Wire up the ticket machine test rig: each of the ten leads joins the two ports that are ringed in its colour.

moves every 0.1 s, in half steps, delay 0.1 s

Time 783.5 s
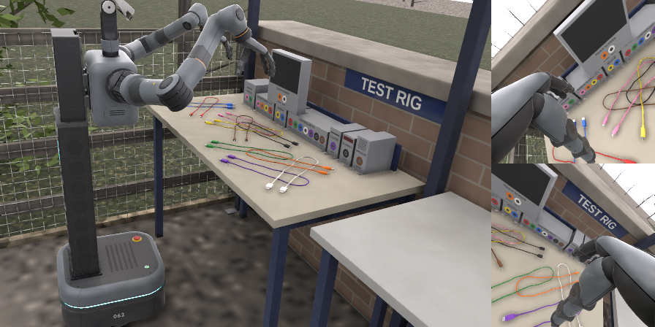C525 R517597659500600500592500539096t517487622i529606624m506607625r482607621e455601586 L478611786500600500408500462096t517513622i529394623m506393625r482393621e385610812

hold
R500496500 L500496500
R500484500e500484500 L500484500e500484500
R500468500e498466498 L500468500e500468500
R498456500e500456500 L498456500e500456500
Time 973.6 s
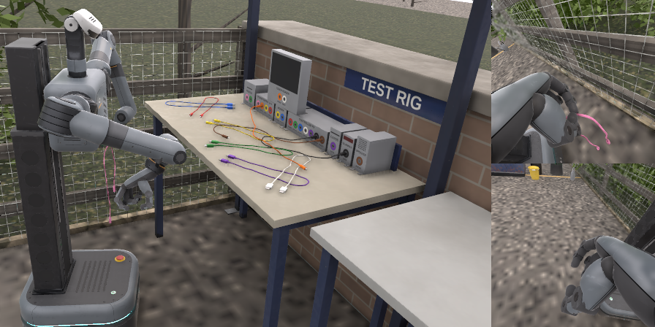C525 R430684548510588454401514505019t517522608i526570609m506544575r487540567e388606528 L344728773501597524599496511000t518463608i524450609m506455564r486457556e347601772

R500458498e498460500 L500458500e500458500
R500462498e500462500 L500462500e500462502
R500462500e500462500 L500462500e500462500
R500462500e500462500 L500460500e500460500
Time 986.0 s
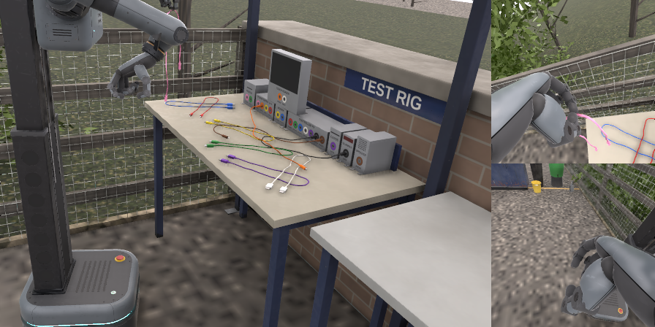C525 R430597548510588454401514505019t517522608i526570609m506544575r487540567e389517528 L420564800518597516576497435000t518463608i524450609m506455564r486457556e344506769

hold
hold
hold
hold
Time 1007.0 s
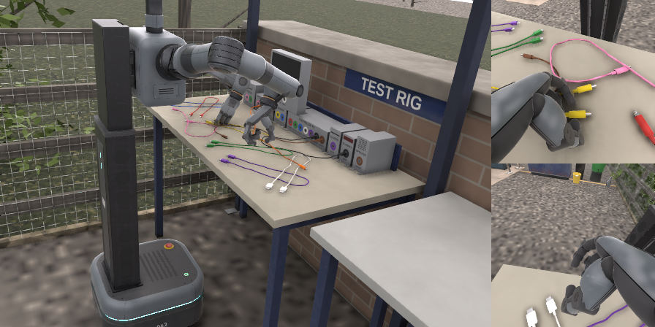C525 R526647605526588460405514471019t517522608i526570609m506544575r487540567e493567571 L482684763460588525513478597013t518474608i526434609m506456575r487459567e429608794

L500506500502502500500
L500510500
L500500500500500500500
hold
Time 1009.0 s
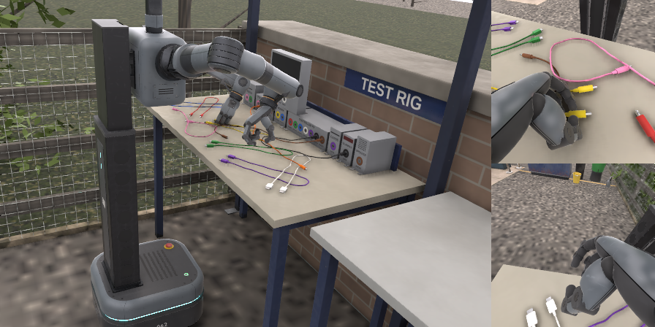C525 R526647604526588460405514471019t517522608i526570609m506544575r487540567e493567571 L482684763461588526513477597001t517468608i525445609m506456575r487460567e429608794

L500478502t501490496i499508495
L500474498t501493497i500506497m500500497r500500497
L500474498t501496498i500504498m500500497r500500497
L500476500m500500497r500500497
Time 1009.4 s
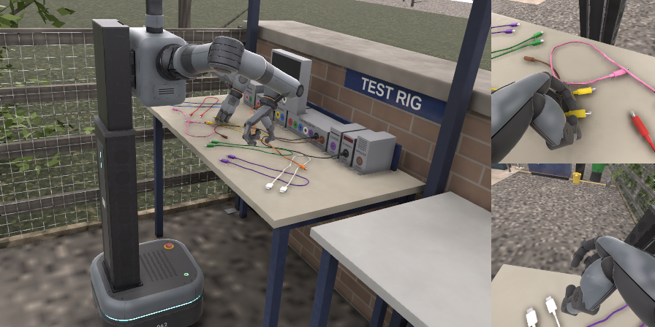C525 R526647605526588460405514471019t517522608i526570609m506544575r487540567e493567571 L481680763461588527513477596000t517467607i525445609m506456571r487460563e429606794

L500482500m500500497r500500497
L500490500m500500497r500500497
hold
L500498500m500500497r500499499
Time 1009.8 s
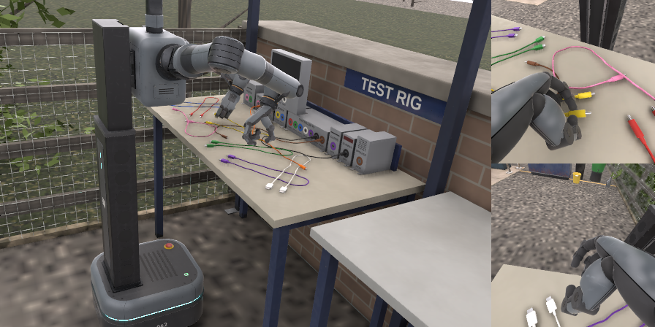C525 R526647605526588460405514471019t517522608i526570609m506544575r487540567e493567571 L482677763461588527514477596000t517467607i525445609m506456568r487460560e428605795

hold
hold
L500484500500502500500t501495498i500505498r500499499
L502468502500506500500i500505497m500499499
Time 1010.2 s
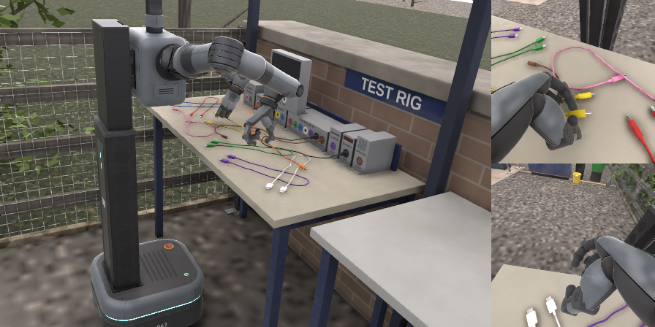C525 R526647605526588460405514471019t517522608i526570609m506544575r487540567e493567571 L481676763460588527514477596000t517467607i525445609m506456565r487459559e428604795

L510458505498518500500t501494498r500499498
L515454506496534502500m500499499
L523458511498546504500
L529468515498552504500
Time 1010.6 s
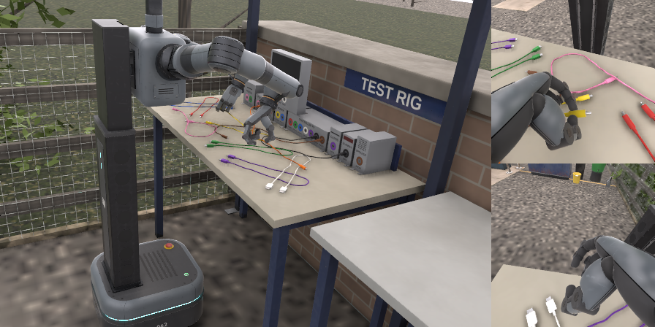C525 R526647605526588460405514471019t517522608i526570609m506544575r487540567e493567571 L484667764466588532532479592000t517467608i525445609m506455564r486457557e434600794

L531476515497552506500t501493497i499507496
L532482518497552506500t501494498i499506497m500500499e553466478
L534484520498554504500t501494497e551452477
L536486522500554504500e551454473
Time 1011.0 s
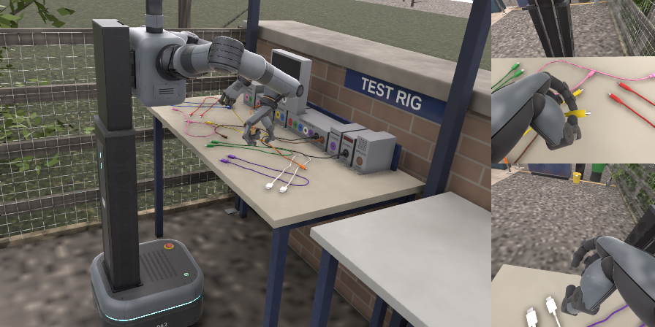C525 R526647605526588460405514471019t517522608i526570609m506544575r487540567e493567571 L491662768476588540562482576000t517467608i525445609m506455564r486457557e442596791

L538492522500554504500t502492497i500507496e547454471
L540496522500554504500t501494498i499505497e543454471
L540498524500554504500t501494497i499506496
L538498524502554504500i499506497
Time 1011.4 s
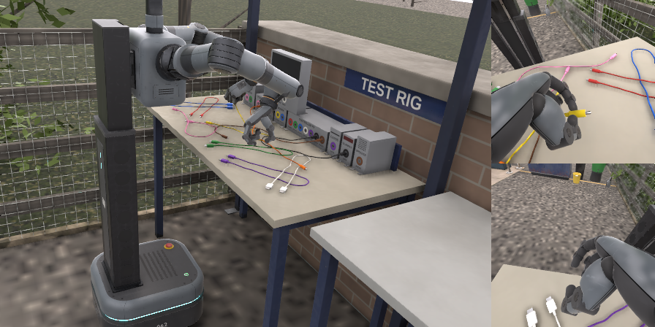C525 R526647605526588460405514471019t517522608i526570609m506544575r487540567e493567571 L501660774493588547590486540000t517466608i525445609m506455563r486457557e454585783

L538502524502554504500t502493497i500507496
L540506524502552504500t502492496i499508495
L542508525502552504500t502491496i499509495
L539510526502554504500t502489495i499510494
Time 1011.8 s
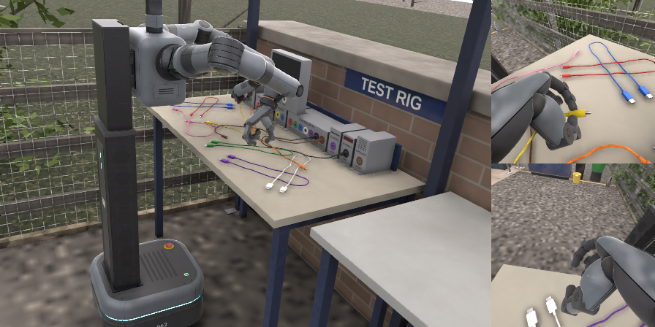C525 R526647605526588460405514471019t517522608i526570609m506544575r487540567e493567571 L509661779507588547599489506000t517466608i525445609m506455563r486457557e457584780

L540512524504554504500t502488494i499511493
L539518526504552504500
L539526526504552502500
L538530524504550502500
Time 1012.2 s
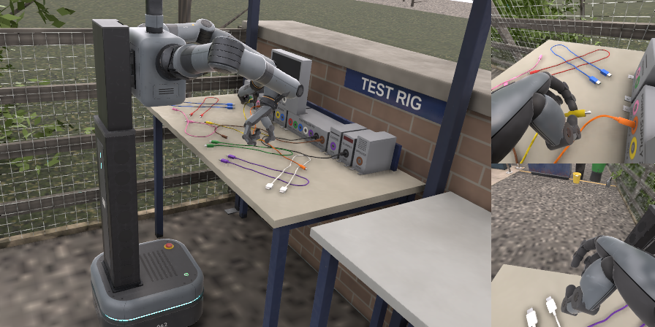C525 R526647605526588460405514471019t517522608i526570609m506544575r487540567e493567571 L519665785524588542592493462000t516466607i525446609m506455563r486457557e460582777

L534536520502540502500
L528540517502526500500
L519536512502514498500
L511526507
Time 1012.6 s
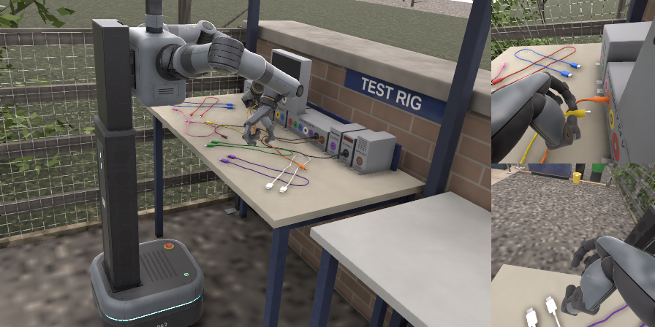C525 R526647605526588460405514471019t517522608i526570609m506544575r487540567e493567571 L527673790533587536579495439000t516466607i525446609m506455563r486457557e461586776

L506512503t503490496i499510494
Lt502494497i499506496
Lt502495498i499505497
hold
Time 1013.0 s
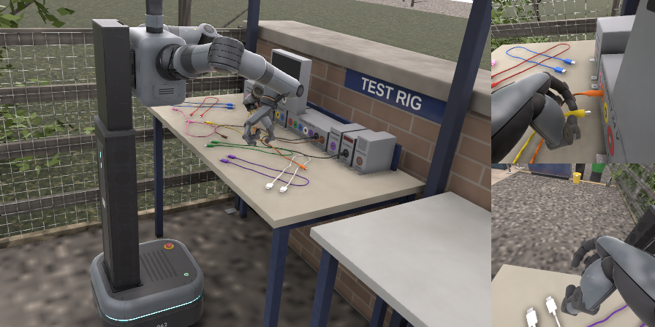C525 R526647605526588460405514471019t517522608i526570609m506544575r487540567e493567571 L528675790533587536578495438000t516466607i525446609m506455563r486457557e462587775

hold
L509502507
L517504514
L519506514
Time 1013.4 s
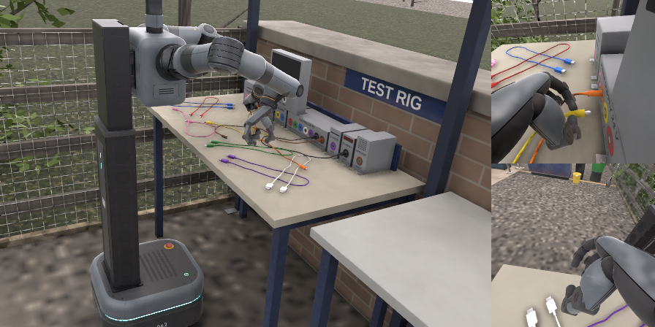C525 R526647605526588460405514471019t517522608i526570609m506544575r487540567e493567571 L529676791534587536578495438000t517466607i525445609m506455563r486457557e462587775

L517504512
L511502507
L507504507t502495498
L505504507t501495498
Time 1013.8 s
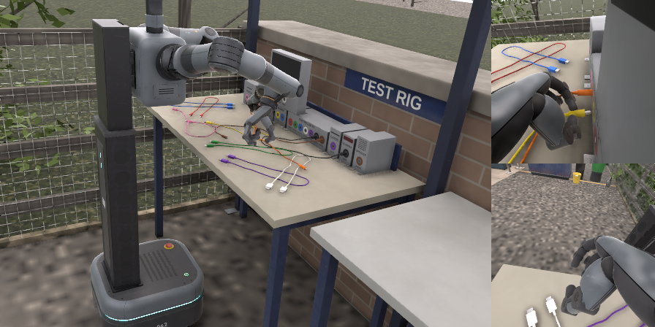C525 R526647605526588460405514471019t517522608i526570609m506544575r487540567e493567571 L532677793534587536578495438000t517466607i525445609m506455563r486457557e464590773

L503504506i500505497
L503504506
Lt501493497i499506496
L504498502t502495498i500505497
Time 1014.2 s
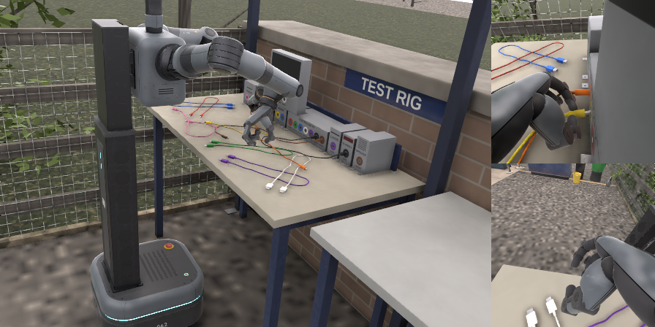C525 R526647605526588460405514471019t517522608i526570609m506544575r487540567e493567571 L533677794535586536578494437000t516466607i525445609m506455563r486457557e464590773

L504494500t502493497i500507496
L504492498t502492497i499508496
L504492498t502491496i499509495
L504494500t502489495i499510494
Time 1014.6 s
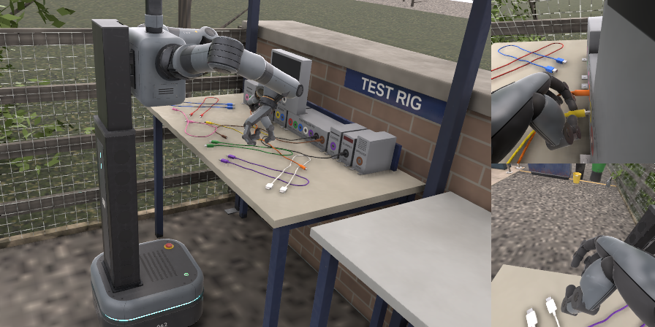C525 R526647605526588460405514471019t517522608i526570609m506544575r487540567e493567571 L533676794536586536578494437000t516466607i525446609m506455563r486457557e464590773

L504498504i499511493
L503502506
L504504504t503489495
hold
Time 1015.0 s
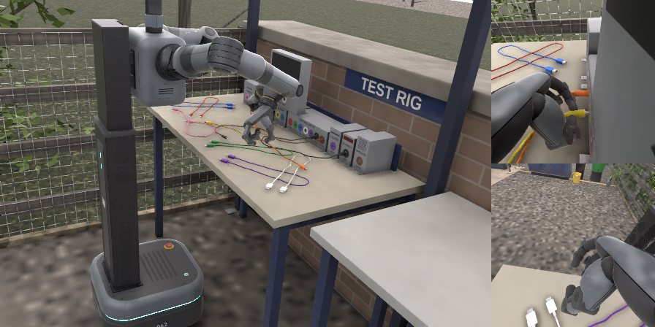C525 R526647604526588460405514471019t517522608i526570609m506544575r487540567e493567571 L534676794536586536577494437000t516466607i525446609m506455563r486457557e464590772

L506504501
L506504503
L506502505
hold
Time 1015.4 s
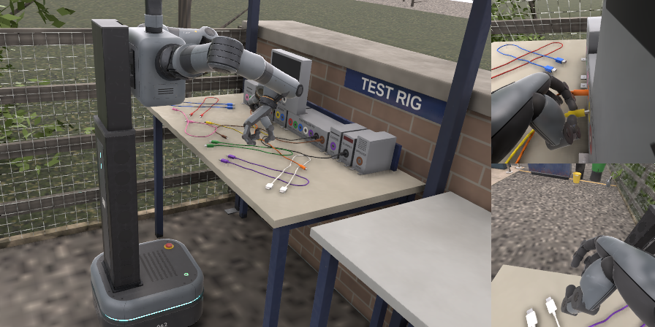C525 R525647604526588460405514471019t517522608i526570609m506544575r487540567e493567571 L534676794537586536577493437000t516466607i525445609m506455563r486457557e464590772

hold
hold
hold
hold
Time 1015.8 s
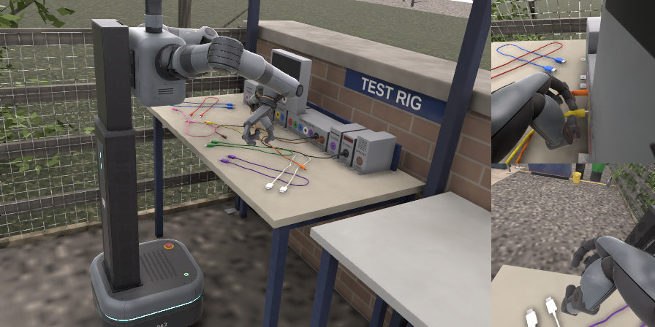C525 R525647604526588460405514471019t517522608i526570609m506544575r487540567e493567571 L534676794537586536577494437000t516466607i525445609m506455563r486457557e464590772

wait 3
L504498504t503488494i499512492
L505494507
L505492507
L505490507
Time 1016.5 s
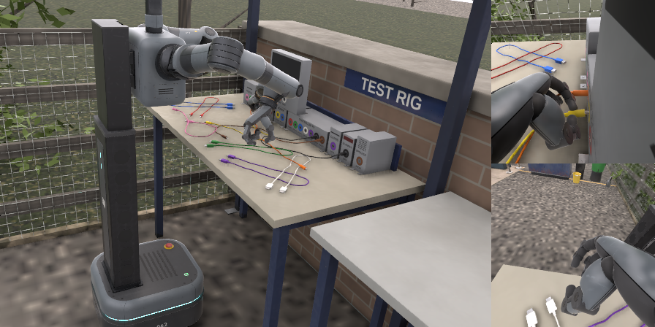C525 R526647605526588460405514471019t517522608i526570609m506544575r487540567e493567571 L534676794537586536577494437000t516466607i525445609m506455563r486457557e464589773

L508492505
hold
L508496505496494504500
L507498507
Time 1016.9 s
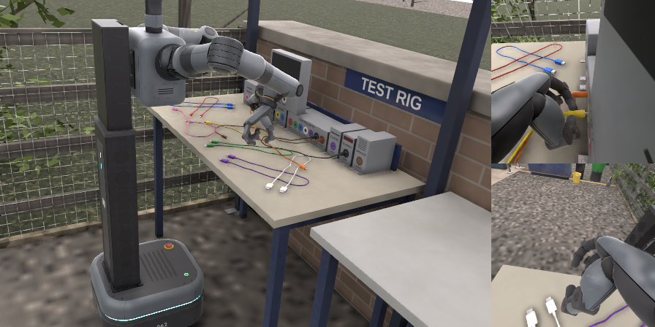C525 R526647605526588460405514471019t517522608i526570609m506544575r487540567e493567571 L534676794537585537577494437000t515466607i525445609m506455563r486457557e464589772

L505496509495496506500
L505494511
L507492509
L507492507
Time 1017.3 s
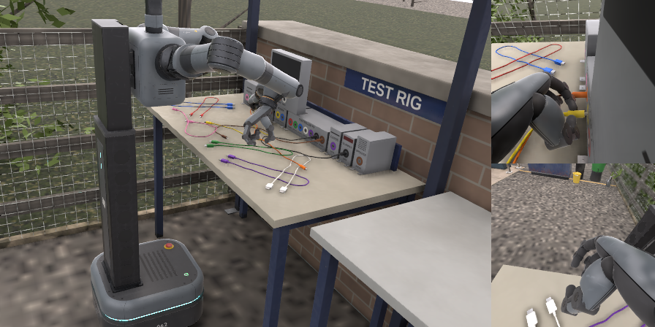C525 R526647604526588460405514471019t517522608i526570609m506544575r487540567e493567571 L534676795537585537577494436000t515466607i525445609m506455563r486457557e464589773

L510494505
L510498505
L511498507
L513498509
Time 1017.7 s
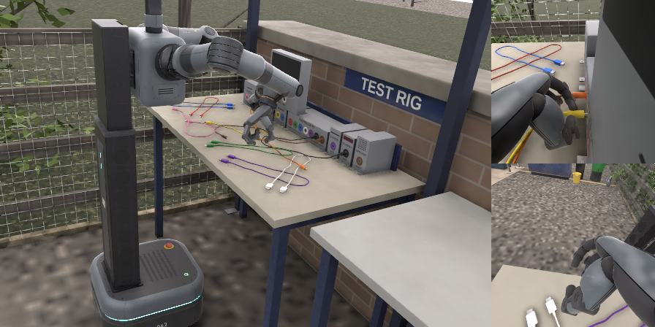C525 R525647604526588460405514471019t517522608i526570609m506544575r487540567e493567571 L534675795537585537577494436000t514466607i525445609m506455563r486457557e464589773

L517498510495494506500
L517498510
L515496510
hold
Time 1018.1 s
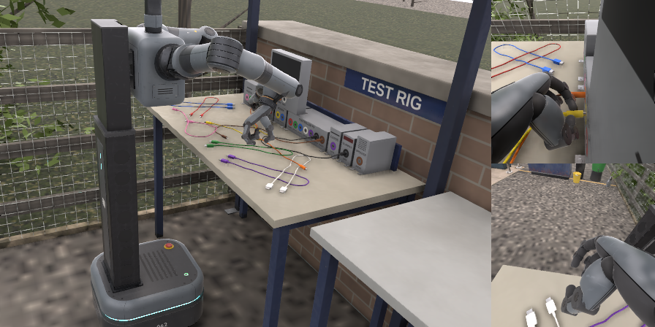C525 R525647604526588460406514471019t517522608i526570609m506544575r487540567e493567571 L535675795539584537577493436000t514465607i525445609m506455563r486457557e464590772

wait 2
L507496507t506486494i499515491
L502496504t506485493i499515490
L498496502
L496496500
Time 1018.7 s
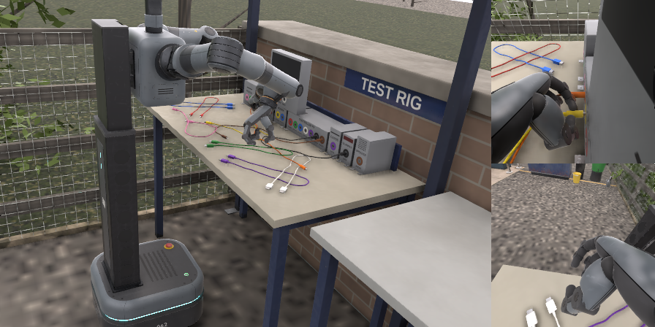C525 R526647605526588460405514471019t517522608i526570609m506544575r487540567e493567571 L535675795539584537577493436000t514465607i525445610m506455563r486457557e464589773

Lt504489495i499510493m500501503r500501502
Lt503498498i500500497m500502507r500502506
Lt503504500i501493499m500501507r500501506
Lt503505500i501492499m500501508r500501506
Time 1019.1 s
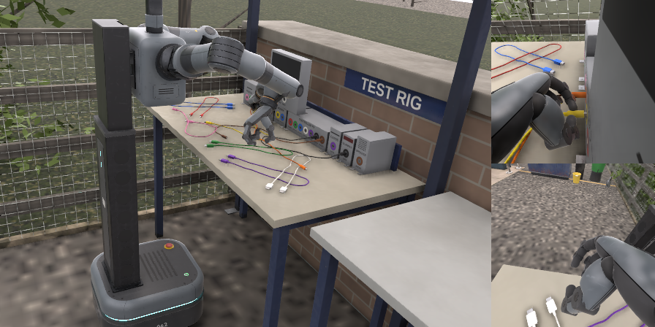C525 R526647604526588460405514471019t517522608i526570609m506544575r487540567e493567571 L534675795538585537577493437000t515466607i525444609m506457568r487459561e464589773

L500498502i501492501m500500506r500501505
Li500497501
Lr500500502
L502500502
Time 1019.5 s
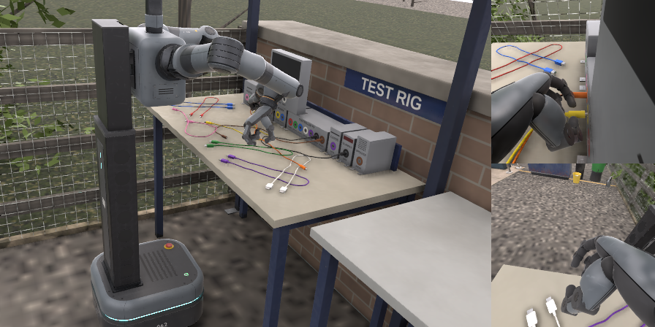C525 R526647604526588460405514471019t517522608i526570609m506544575r487540567e493567571 L534675795537585537577494437007t518470607i525437609m506457575r487460567e464589773

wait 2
Lt500499500
L500500502
L494502497
L489502495
L483504492
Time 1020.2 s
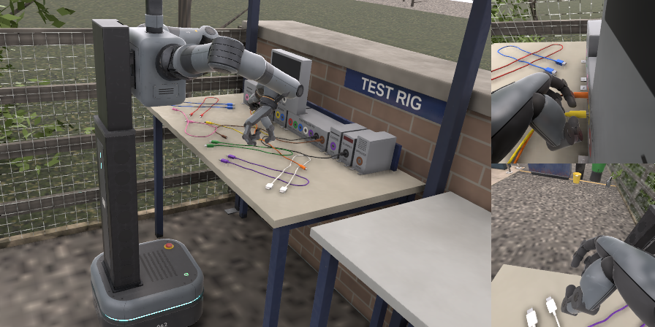C525 R526647605526588460405514471019t517522608i526570609m506544575r487540567e493567571 L533675794536586537578494438006t518470607i525437609m506457575r487460567e464589773

L483504492
L487504493
L490502495
L494502497
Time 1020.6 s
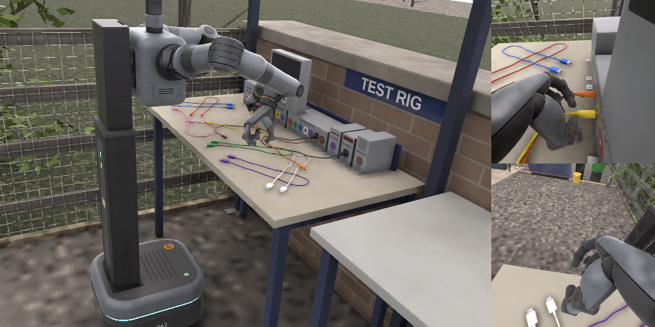C525 R526647605526588460405514471019t517522608i526570609m506544575r487540567e493567571 L530676792535586536578495438006t518469607i525437609m506457575r487460567e462588774

hold
hold
Lt500496500i500505500
hold
Li500505500
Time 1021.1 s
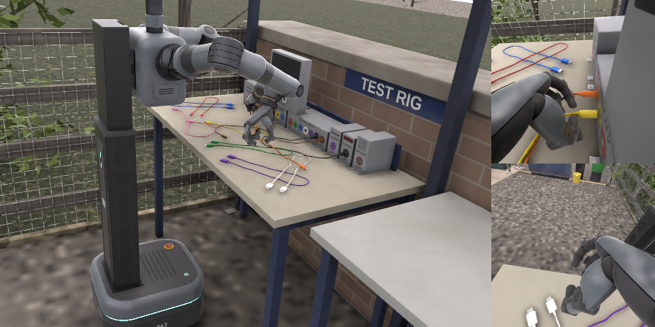C525 R526647605526588460405514471019t517522608i526570609m506544575r487540567e493567571 L530676792534587536579495438003t518468607i525440609m506457575r487460567e462588774

Lt500497500i500505499
Li500505500
Lt500502500i500505500
Li500505500
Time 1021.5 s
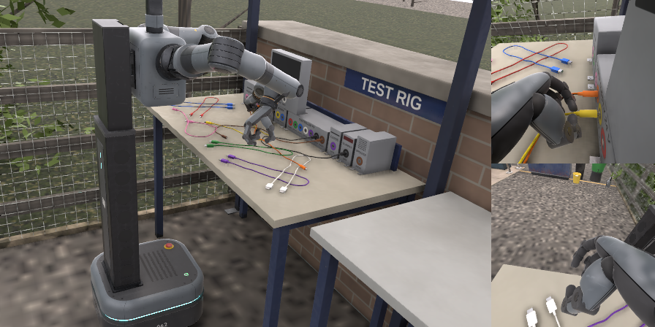C525 R526647605526588460405514471019t517522608i526570609m506544575r487540567e493567571 L530676792534587536579495438000t518465608i524447609m506457575r487460567e462588774

Lt500497499i500503498
Lt501489496i499507495m500500497r500500497
Lt502483493i499511492
Lt502484492i499512491m500500497r500500497
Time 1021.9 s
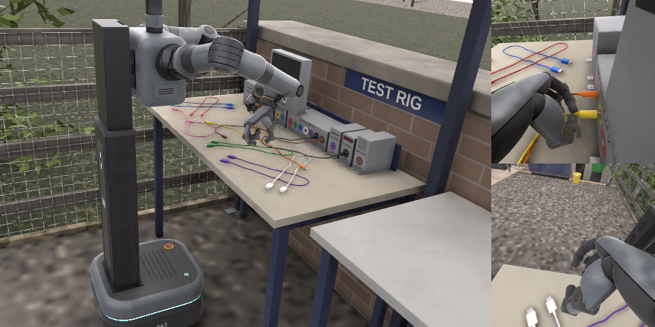C525 R526647605526588460405514471019t517522608i526570609m506544575r487540567e493567571 L530676792534587536579495438000t517463607i524449608m506457573r487460565e462588774

Lt503485492m500500497r500500497
Li499513491m500500497r500500497
Lt502490495i499510494m500500497r500500497
L500498500t502494498i500506497m500500497r500500497
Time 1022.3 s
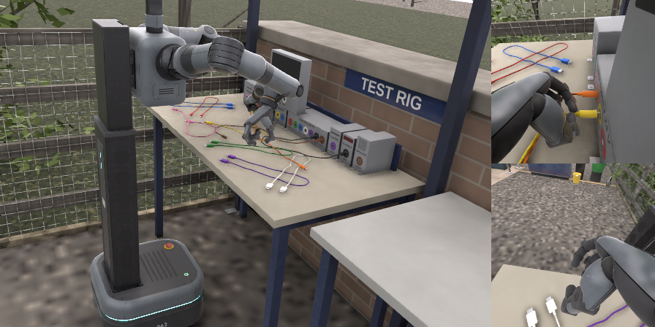C525 R526647605526588460405514471019t517522608i526570609m506544575r487540567e493567571 L530676792534587536579495438000t516462607i524449608m506456569r487460561e462588774

L504498500m500500497
L508496503m500500497r500499497
L510496503t502497499i500504498m500499498r500499499
L513496505t502496499m500499500r500499500
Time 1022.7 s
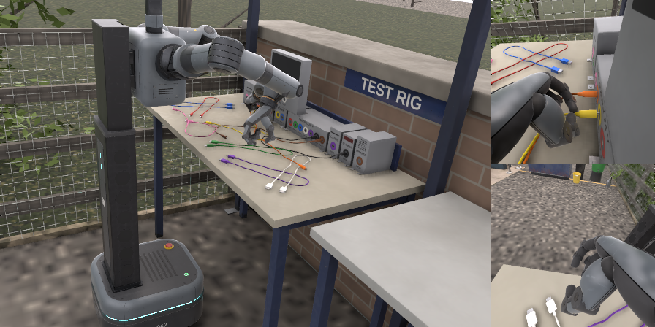C525 R526647605526588460405514471019t517522608i526570609m506544575r487540567e493567571 L530676792534587536579495438000t516462607i524449609m506456566r487459558e463588774

L515498508i499505497m500500501r500499502
L515500508t503495498m500500502r500500502
L517500508i499507496
L517502506t504494498
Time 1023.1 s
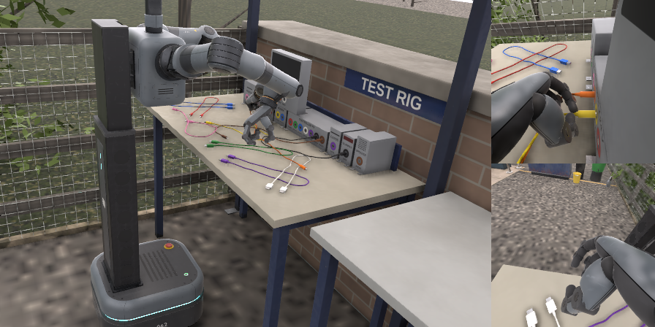C525 R526647604526588460405514471019t517522608i526570609m506544575r487540567e493567571 L531676793534587536579495439000t515461607i524448609m506456567r487459560e463589773

L517502506t504494497
L521502508t504493497i499509495
L525502509
hold
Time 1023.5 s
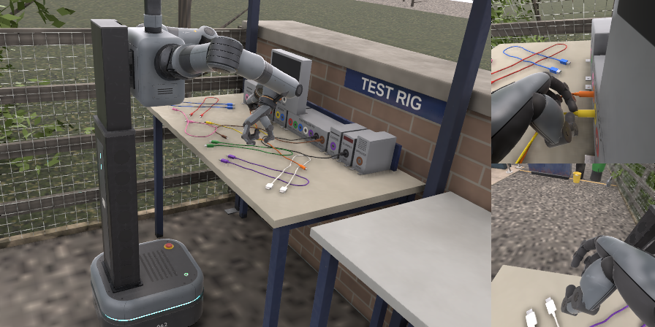C525 R525647604526588460406515471019t517522608i526570609m506544575r487540567e494567571 L532676793534587537579495439000t515460606i524447609m506456567r487459560e464590772

R506502503 L525502509t504493497i499511494
hold
Lt504492496i499513493m500500499r500499499
hold
L519502506t505491496i499514493m500500498
L512502501
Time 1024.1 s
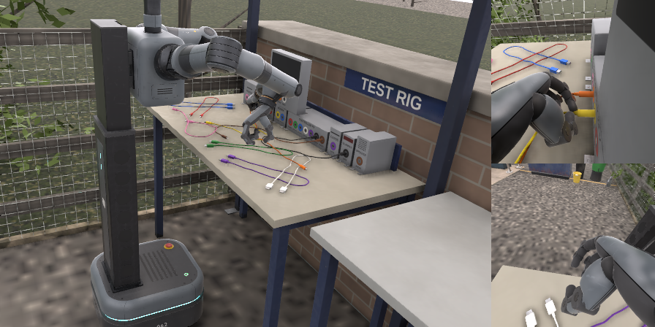C525 R525647604526588460406515471019t517522608i526570609m506544575r487540567e493567571 L532675793534587537579495439000t515459606i525446609m506456567r487458559e464590772

L504504498t505490495i499515492r500500499
L498504496
R504502500 L498502496t504491495i499513492
Lt504498498i500504496m500500504r500501503
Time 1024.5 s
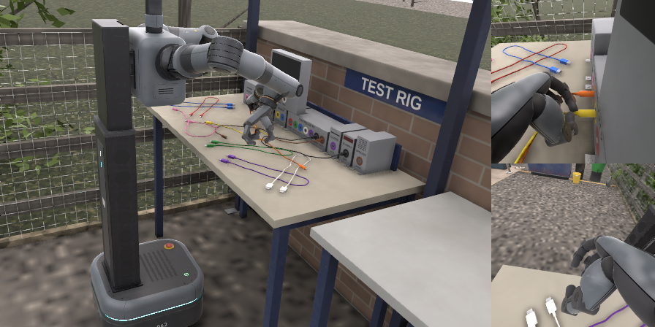C525 R526647604525588460405514471019t517522608i526570609m506544575r487540567e493567571 L532675792535586537579494439000t515460607i524447610m506456565r487458558e463588774

R502500500 L498502496t503507501i501494499m500501507r500502507
Lt502510502i501490500m500501508r500502507
Lt501510501i501490500m500500506r500501505
R500500502 Lt500506500
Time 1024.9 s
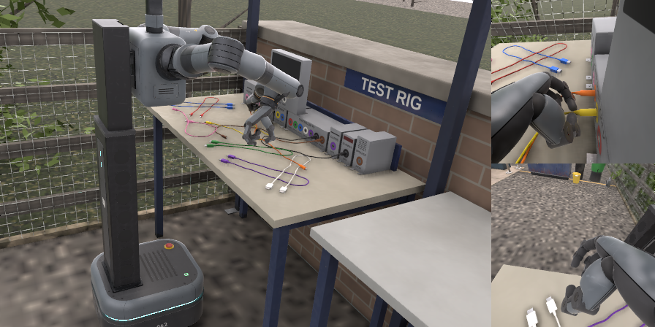C525 R526647604525588460405514471019t517522608i526570609m506544575r487540567e493567571 L531676792535587536578494438002t517467608i525440609m506457573r487460565e463588774

Lt500502500i500499500
hold
Lt500499500
hold
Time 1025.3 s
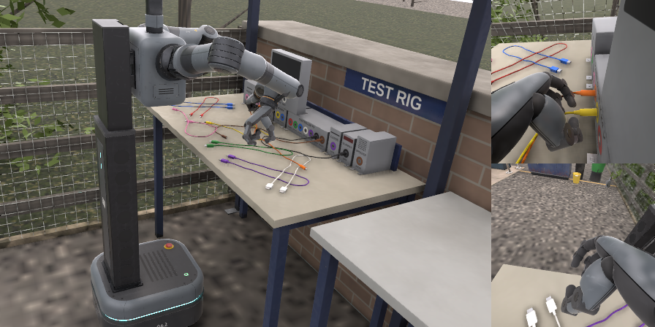C525 R526647605526588460405514471019t517522608i526570609m506544575r487540567e494567571 L531676792535587536579495438007t517470608i525438609m506456575r487460566e463588774

hold
R498500498 L502500498
L498492498
L492476497
L482460502498504500500t500506500i501494500
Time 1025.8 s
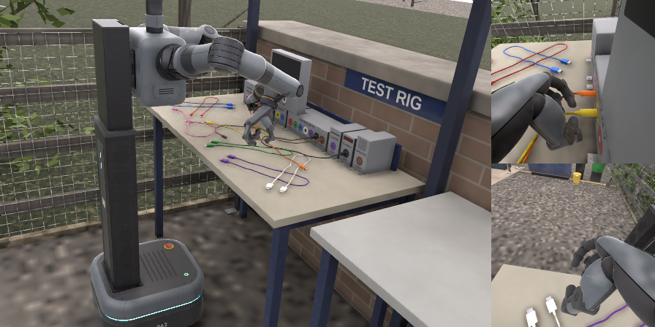C525 R526647605526588460405514471019t517522608i526570609m506544575r487540567e493567571 L531673792535587536579495438006t517470608i525438609m506456575r487460566e462587774

L463448510498512500500t500507501i501493500
L441446522498520500500t500506500
L420456535496524500500i500498500
L408472546496526500500
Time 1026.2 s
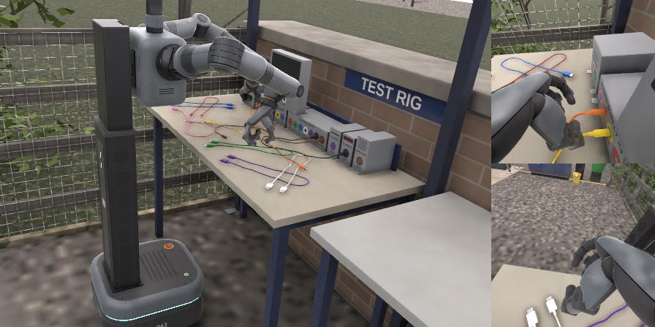C525 R526647604525588460405514471019t517522608i526570609m506544575r487540567e493567571 L521664795539587531571493430016t517476608i526431609m506456575r487460566e454577782

L406484552496528500500
L409496556496528502500e387466542
L411506559496528502500e388474530
L417522559496530502500
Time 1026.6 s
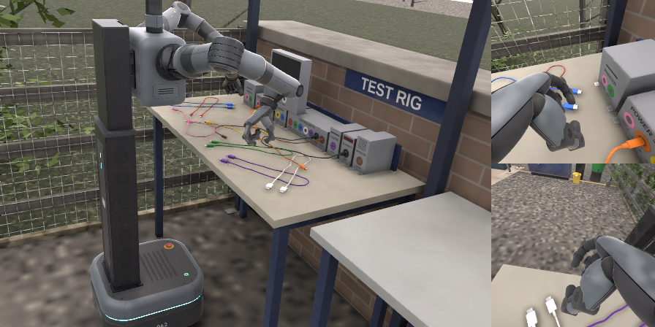C525 R526647605525588460405514471019t517522608i526570609m506544575r487540567e493567571 L498661808545588518552490415017t517477608i526431609m506456575r487460566e423566796

L425536558496530502500
L444548552498524502500
L472556539498518500500
L493554523498512500500
